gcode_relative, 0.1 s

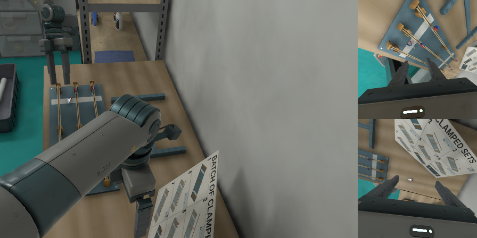R 396 -493 303, 0 0 -100, 0 -100 0, 128. L 345 223 112, -9 -56 -82, 65 -66 38, 61. Base. Camera 271 -829 917, 38 62 -69, 90 -41 14

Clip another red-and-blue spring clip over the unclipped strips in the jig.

T2 G91 G1 X2.1 Y-1.1 Z-3.5 A3.3 B-2.9 C-5.9 S61.5
